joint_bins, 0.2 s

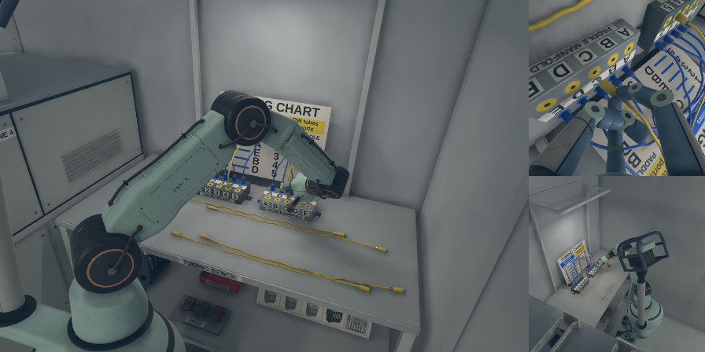R joints 43 41 87 70 68 -133, 538 -249 97, 59 57 -58, 38 44 81, 14, tips 0 28 100, 9 2 142, -8 1 142. Torso joints 252. Base. Camera -447 -423 712, 84 22 -49, 28 -96 4

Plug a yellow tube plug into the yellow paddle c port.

127 129 128 129 127 128 1 128 128 128 128 128 128 128 128 128 128 128 128 128
